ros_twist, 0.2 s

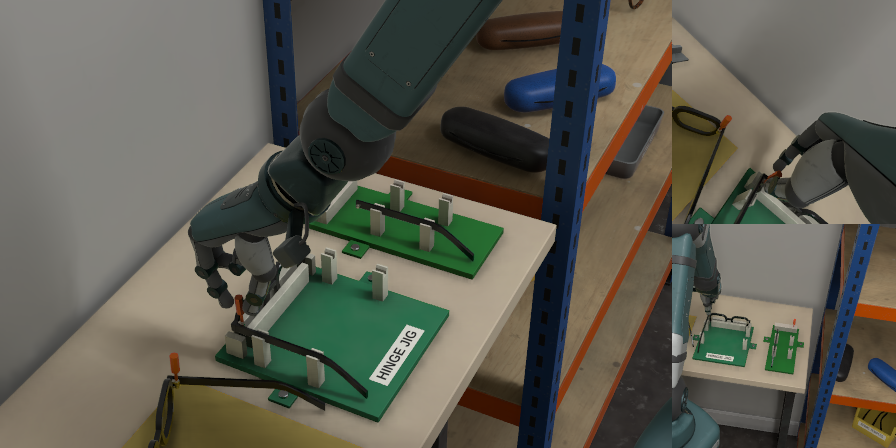R 545 209 77, 0 0 -100, 93 37 0, 3, tips 16 34 124, 18 59 126, 7 45 70. Camera -121 633 775, 61 -50 -62, -65 -76 -3

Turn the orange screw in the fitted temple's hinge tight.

twist: {linear: {x: 0.000, y: 0.001, z: -0.002}, angular: {x: 0.00, y: 0.00, z: 0.00}}
gripper: {position: 0.000}
thumb: {thumb_x: -0.029, thumb_y: 0.018, thumb_z: -0.001}
index: {index_x: 0.022, index_y: -0.015, index_z: 0.000}
middle: {middle_x: 0.000, middle_y: 0.000, middle_z: 0.000}
